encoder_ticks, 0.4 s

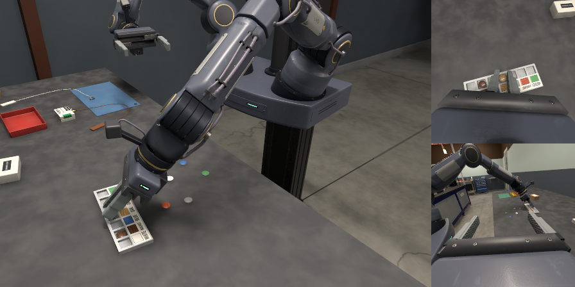R joints 28 27 1 120 69 76 28, 412 -141 186, 28 96 -7, 96 -28 0, 110. L joints -3 64 -23 55 46 38 105, 749 191 28, 52 -37 -77, -59 -81 0, 16. Torso joints 515. Camera 972 663 461, -62 -59 -51, -70 72 2
2366,2355,2056,3413,2833,2907,2362,110,2015,2781,1781,2674,2576,2483,3245,16,515

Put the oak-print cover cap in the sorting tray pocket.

2366,2355,2056,3413,2833,2907,2362,110,2022,2784,1790,2675,2582,2476,3234,13,515
